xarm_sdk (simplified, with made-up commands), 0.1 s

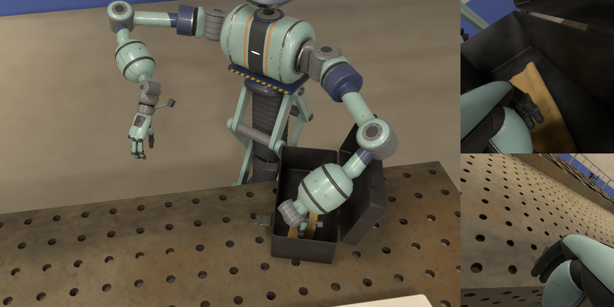R 521 -189 171, 1 0 -100, 98 21 1, 43, tips 15 18 124, 24 76 125, 6 75 126, -10 40 66. L 389 383 22, 2 12 -99, 92 39 6, 43, tips 15 -18 124, 24 -76 125, 6 -76 125, -10 -40 66. Camera 1162 731 1212, -54 -45 -71, -61 79 -4
right.set_servo_cartesian([520.9, -188.9, 171.3, 179.5, 0.0, 102.3])
right.set_gripper_position(377)
right.move_thumb(14.9, 17.9, 124.3)
right.move_index(23.6, 75.6, 125.3)
right.move_middle(6.2, 75.4, 125.7)
right.move_ring(-10.1, 40.2, 65.8)
left.set_servo_cartesian([389.4, 382.8, 22.4, 176.4, -6.1, 113.4])
left.set_gripper_position(380)
left.move_thumb(15.3, -17.7, 124.1)
left.move_index(23.6, -75.6, 125.1)
left.move_middle(6.4, -75.8, 125.0)
left.move_ring(-10.0, -40.4, 65.8)

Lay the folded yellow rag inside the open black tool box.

right.set_servo_cartesian([520.8, -188.9, 171.4, 179.5, 0.0, 102.3])
right.set_gripper_position(381)
right.move_thumb(14.8, 17.8, 124.3)
right.move_index(23.7, 76.2, 125.2)
right.move_middle(6.4, 75.9, 125.3)
right.move_ring(-10.1, 40.1, 65.6)
left.set_servo_cartesian([389.7, 382.2, 35.0, 176.2, -6.1, 113.4])
left.set_gripper_position(391)
left.move_thumb(15.4, -17.5, 124.2)
left.move_index(23.6, -75.8, 125.1)
left.move_middle(6.4, -77.6, 125.0)
left.move_ring(-10.0, -40.4, 65.9)
